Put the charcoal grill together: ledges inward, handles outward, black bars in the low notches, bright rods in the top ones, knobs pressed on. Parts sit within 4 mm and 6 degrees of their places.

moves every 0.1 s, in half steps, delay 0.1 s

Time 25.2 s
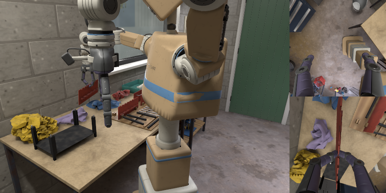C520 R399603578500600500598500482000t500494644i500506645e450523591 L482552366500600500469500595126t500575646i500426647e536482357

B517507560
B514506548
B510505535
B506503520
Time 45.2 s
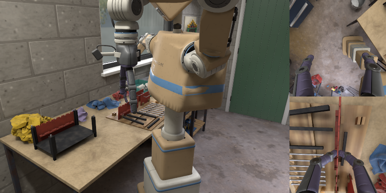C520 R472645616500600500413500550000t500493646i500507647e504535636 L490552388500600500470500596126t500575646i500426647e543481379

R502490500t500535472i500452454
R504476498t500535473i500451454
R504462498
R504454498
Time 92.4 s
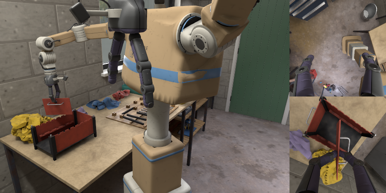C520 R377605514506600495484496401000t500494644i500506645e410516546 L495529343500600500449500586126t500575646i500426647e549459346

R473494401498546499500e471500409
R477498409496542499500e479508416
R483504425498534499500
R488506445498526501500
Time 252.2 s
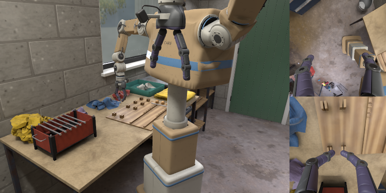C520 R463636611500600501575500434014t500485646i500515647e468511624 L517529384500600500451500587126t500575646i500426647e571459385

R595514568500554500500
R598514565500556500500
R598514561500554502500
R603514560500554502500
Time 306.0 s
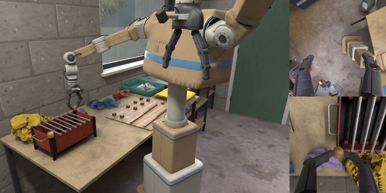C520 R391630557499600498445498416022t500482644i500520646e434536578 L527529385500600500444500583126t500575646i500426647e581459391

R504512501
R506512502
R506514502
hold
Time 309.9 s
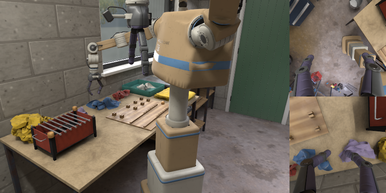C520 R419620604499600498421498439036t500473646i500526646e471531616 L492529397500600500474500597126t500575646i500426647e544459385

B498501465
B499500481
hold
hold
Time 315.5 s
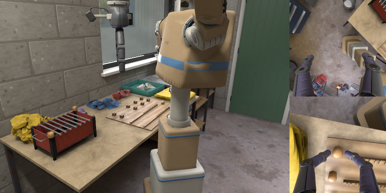C520 R559661653500600500457500410036t500473646i500526646e533546636 L484529402500600500482500598126t500575646i500426647e536459386

R502500498
R504502498t500504500
Rt500504500i500495500
Rt500506498i500490497
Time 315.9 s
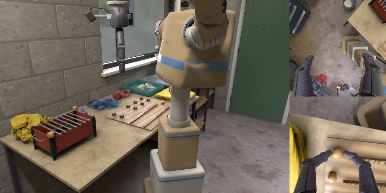C520 R560662653500600500457500410028t500477646i500522646e534546636 L484529402500600500482500598126t500575646i500426647e536459386

R502492498t500521491i500468485
R498470496t500534481i500453468
R491450491t500537477i500450462
R465448469500502500500t500538477i500449462
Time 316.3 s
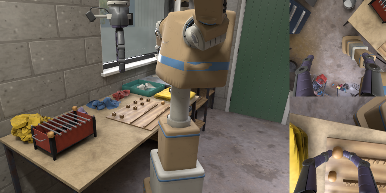C520 R559658653500600501457501410022t500480645i500519645e531541639 L484529402500600500482500598126t500575646i500426647e536459386

R440458444t500537478
R423466427500502500500
R420472421
R420476421498502500500
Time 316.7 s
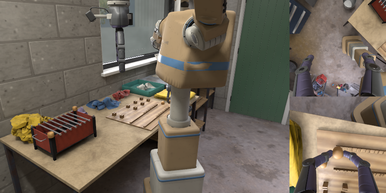C520 R546650641500600502456501410022t500481644i500520645e522528643 L484529402500600500482500598126t500575646i500426647e536459386

R420478423
R418478424498504500500
R418476424
R416476422
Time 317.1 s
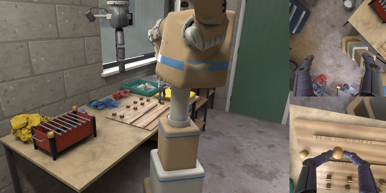C520 R529646626500600501454501411022t500481644i500520645e518523644 L484529402500600500482500598126t500575646i500426647e536459386

R418478424500502500500
R418478422500504500500
R420478423
R418478424498502500500
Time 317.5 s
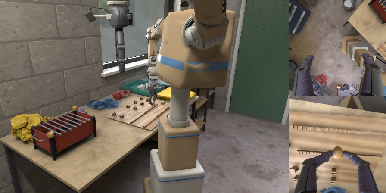C520 R511641610500600501452501412022t500481644i500520645e513525642 L484529402500600500482500598126t500575646i500426647e536459386

R418476424e449538475
R420478425500502498500
R418476426
R421478427502504500500
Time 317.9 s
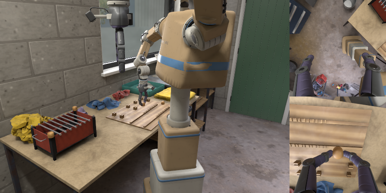C520 R494637594500600500451500413022t500481644i500520645e502533636 L484529402500600500482500598126t500575646i500426647e536459386

R420478425502504500500
R420478425
R418476422
R420476423500502500500e420506423
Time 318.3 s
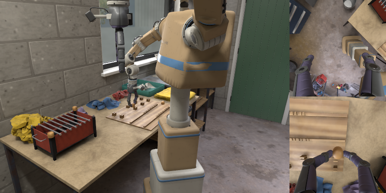C520 R476633578500600500450500414022t500481644i500520645e487541623 L484529402500600500482500598126t500575646i500426647e536459386

R422478425500504500500e418486420
R420478425e419472415
R418476424500502500500e425468411
R416474424500502500500e435466408
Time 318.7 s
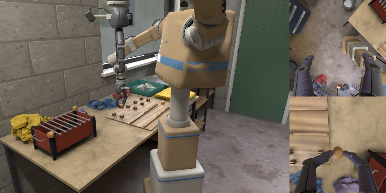C520 R459629563500600500448500415022t500481644i500520645e471536606 L484529402500600500482500598126t500575646i500426647e536459386

R418476424500502500500e447472405
R416476424500502502500
R418478426500502502500
R420482425500504502500
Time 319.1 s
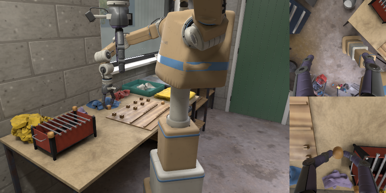C520 R441624547501600501447501415022t500481644i500520645e462531586 L484530401500600500482500598126t500575646i500426647e536459386

R425492429
R443512447
R463526467
R485522489
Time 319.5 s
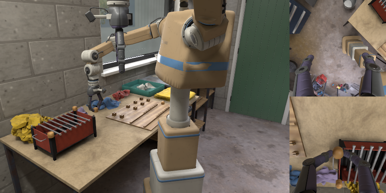C520 R427625533501600501446501416022t500481644i500520645e461532565 L484530401500600500482500598126t500575646i500426647e536459385

hold
hold
hold
hold
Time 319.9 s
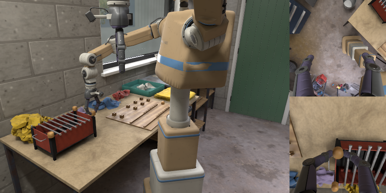C520 R426627532500600501446500416022t500481644i500520645e461532564 L484529401500600500483500598126t500575646i500426647e537459385

hold
R504496504
R505496506
hold
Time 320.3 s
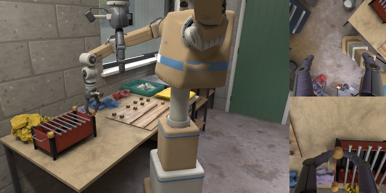C520 R426627532500600501446500416022t500481644i500520645e461532564 L484530401500600500482500598126t500575646i500426647e536459385

hold
R504498504
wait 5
R507498505498502500500
R509500507496502498500
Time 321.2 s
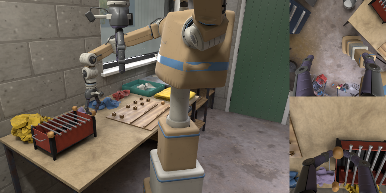C520 R426627533500600501445500416022t500481644i500520645e461532565 L484530401500600500482500598126t500575646i500426647e536459385

R507506507
R505512508498500500500
R504508504
R504502504
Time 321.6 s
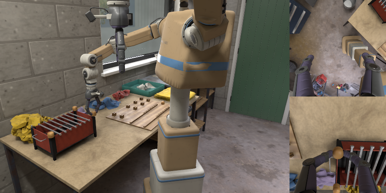C520 R426629533500600499445499417022t500481644i500520645e461534566 L484530401500600500482500598126t500575646i500426647e536459385

hold
R504498504
hold
R504504504
R504512504
R504514504
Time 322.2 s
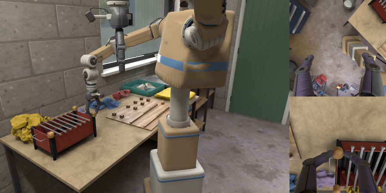C520 R426630533500600499445499417022t500481644i500520645e462534566 L484530401500600500482500598126t500575646i500426647e536459385

R504512504
R504516504
R504518504t500535480i500448462
Rt500536479i500449463
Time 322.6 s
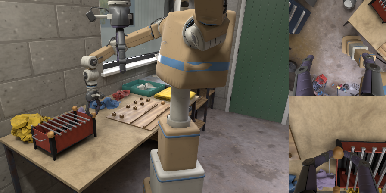C520 R426631533500600499445499417022t500481644i500520645e462535564 L485530401500600500482500598126t500575646i500426647e536459386

hold
hold
R504506504t500532483i500454470
R504498504t500527487i500460478
R504494504t500521491i500467484
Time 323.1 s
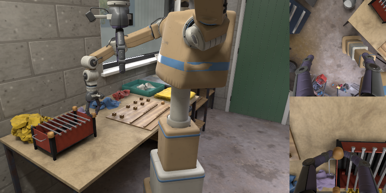C520 R426631533500600499445499417022t500481644i500520645e462535565 L484530401500600500482500598126t500575646i500426647e536459386

R504490504t500516495i500475490
R504488504t500510498i500484495
R504488504t500507498i500488496
Rt500506498i500490497
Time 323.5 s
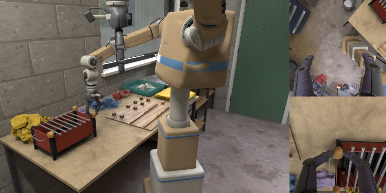C520 R426630533500600499445499417024t500480646i500521646e461534566 L484530401500600500482500598126t500575646i500426647e537459385

R504490504t500505498i500491497
Rt500504499i500492498
Rt500503499i500493498
Rt500502499i500495498
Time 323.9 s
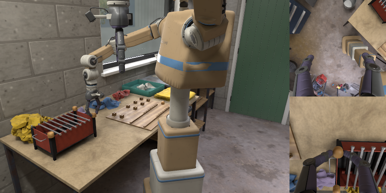C520 R426630533500600499445499417026t500479646i500522647e461534566 L484530401500600500482500598126t500575646i500426647e537459385

R504492504t500501499i500498499
R507484505t500499500i500501500
R511466513t500497500i500503500
R523454526t500495500i500504500
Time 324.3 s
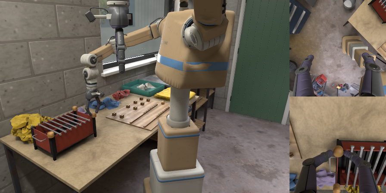C520 R427626534500600499445499417028t500478646i500523647e461532569 L484530401500600500482500598126t500575646i500426647e537459385

R545466554500498500500e496480585
R566486578t500497500e508494606
R579504589500498498500
R581512591500496498500
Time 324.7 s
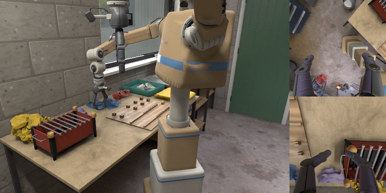C520 R438623548499600499446499416036t500474646i500527647e462531591 L484530401500600500482500598126t500575646i500426647e536459385

R577516587
R577518589
R577520589500498498500
R577518587500496498500
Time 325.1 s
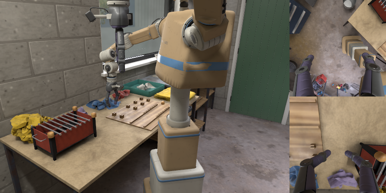C520 R454627566500600499447499415037t500473646i500527647e472533611 L484529401500600500482500598126t500575646i500426647e536459385

R577518587
R577518587500498500500
R575518585500498500500
R577518587500496500500
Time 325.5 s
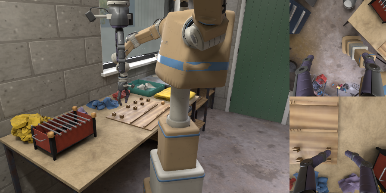C520 R469631584500600499449499414037t500473646i500527647e486531627 L484529402500600500482500598126t500575646i500426647e536459386

R577518587
R575516585500498500500
R575518587500498500500
R575518585
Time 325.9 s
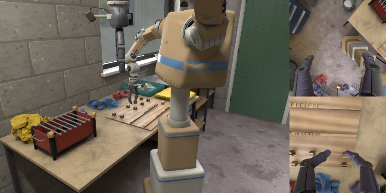C520 R485635602500600499451499413037t500473646i500527647e502526638 L484529402500600500482500598126t500575646i500426647e536459386

R577518587500498500500
R577516587500496500500
R577516587
R577516587
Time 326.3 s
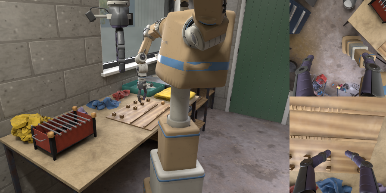C520 R500639620501600499452500412037t500473646i500527647e513519643 L484529402500600500482500598126t500575646i500426647e536459386

R575516585500498502500
R574518583500496502500
R577518585
R577518587500498500500
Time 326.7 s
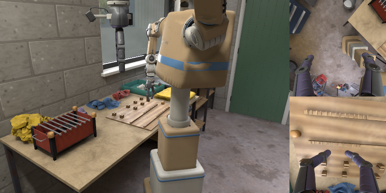C520 R515643638500600499454499411037t500473646i500527647e517517644 L484529402500600500482500598126t500575646i500426647e536459386

R577516587500498500500
R575516585502498500500
R574518583502498502500
R574520581502498502500
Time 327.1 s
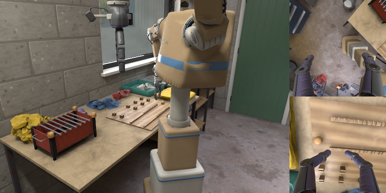C520 R531648657501600499455500411037t500473646i500527647e518524643 L484529402500600500482500598126t500575646i500426647e536459386

R561524564
R542528544500498500500
R520518522
hold
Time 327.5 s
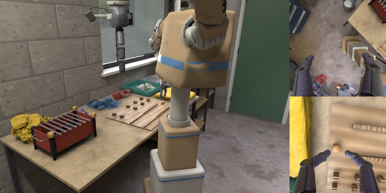C520 R540653667501600498457499410037t500473646i500527647e523537640 L484529402500600500482500598126t500575646i500426647e536459386

hold
hold
hold
hold
R502498496
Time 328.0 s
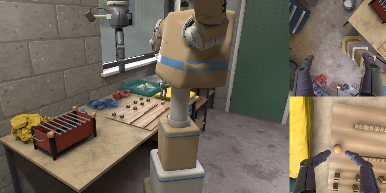C520 R540653667501600499457499410037t500473646i500527647e523537640 L484529402500600500482500598126t500575646i500426647e536459386

hold
hold
R500496498
hold
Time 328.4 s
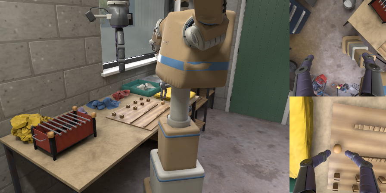C520 R540653667501600499457499410037t500473646i500527647e522537640 L484529402500600500482500598126t500575646i500426647e536459386

hold
R500514502502500502500
R498532504502498502500
R498540502
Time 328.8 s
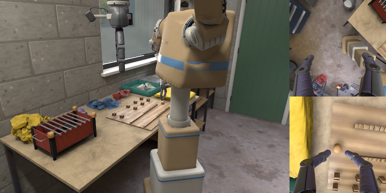C520 R539655667500600500457500410037t500473646i500527647e524541639 L484529402500600500482500598126t500575646i500426647e536459386

R500536500
R504520500
R504506500
hold
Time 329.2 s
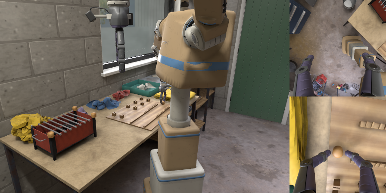C520 R539661667500600500457500410037t500473646i500527647e527547636 L484529402500600500482500598126t500575646i500426647e536459386

hold
R502498498t500504501i500494500
R502500498
Rt500505500i500494499
R504500498t500502499i500498499
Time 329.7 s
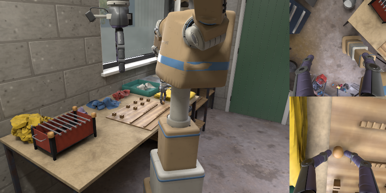C520 R539662667500600500457500410029t500477646i500522647e527547635 L484529402500600500482500598126t500575646i500426647e536459386

Rt500513496i500482494
R502492498t500526488i500463481
R502472498t500538478i500449464
R502448498i500450463
